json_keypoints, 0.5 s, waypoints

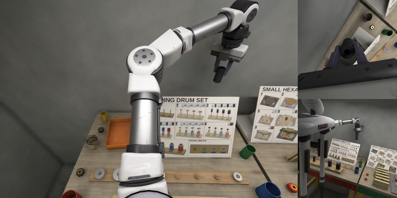R 770 -321 350, 13 -12 -98, -69 -73 0, 33. Base. Head 0 41. Camera 254 -1 635, 75 0 -66, 0 -100 0
{"arm": {"points": [754.3, -306.2, 467.8, 788.0, -301.3, 349.7, 751.4, -339.9, 349.7]}, "base": [0.0, 0.0, 0.000], "head": [-0.001, 0.720]}

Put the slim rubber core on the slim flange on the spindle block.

{"arm": {"points": [717.2, -189.5, 477.4, 748.4, -178.8, 359.3, 721.7, -221.7, 359.2]}, "base": [-0.5, 0.2, 0.000], "head": [-0.013, 0.722]}
